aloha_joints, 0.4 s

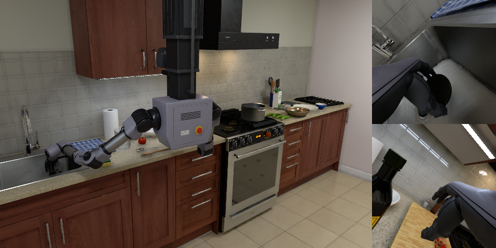R joints 21 11 133 8 -84 8, 549 -301 1104, 53 0 -85, 85 0 53, 76, tips 15 1 124, 25 93 125, 5 92 125, -15 93 122, -37 91 108. L joints 25 43 63 52 -58 -22, 556 613 832, 3 0 -100, -100 0 -3, 78, tips 15 0 124, 25 -92 125, 5 -94 125, -14 -87 122, -36 -86 110. Torso joints 510. Base. Camera -1339 790 1660, 82 -50 -28, -52 -86 0
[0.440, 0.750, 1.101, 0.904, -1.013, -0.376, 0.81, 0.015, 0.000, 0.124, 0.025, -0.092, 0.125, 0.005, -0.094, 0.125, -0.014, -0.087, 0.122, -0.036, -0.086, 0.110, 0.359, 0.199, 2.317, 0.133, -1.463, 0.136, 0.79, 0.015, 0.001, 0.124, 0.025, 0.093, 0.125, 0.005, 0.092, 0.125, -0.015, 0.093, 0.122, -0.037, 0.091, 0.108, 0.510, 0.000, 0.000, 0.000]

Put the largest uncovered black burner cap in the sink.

[0.554, 0.650, 0.785, 0.886, -0.889, -0.588, 0.66, 0.016, -0.022, 0.124, 0.024, -0.079, 0.126, 0.005, -0.087, 0.125, -0.014, -0.085, 0.122, -0.036, -0.088, 0.109, 0.360, 0.199, 2.316, 0.134, -1.462, 0.137, 0.80, 0.015, 0.001, 0.124, 0.024, 0.093, 0.125, 0.005, 0.092, 0.125, -0.015, 0.093, 0.122, -0.038, 0.092, 0.108, 0.510, 0.000, 0.000, 0.000]
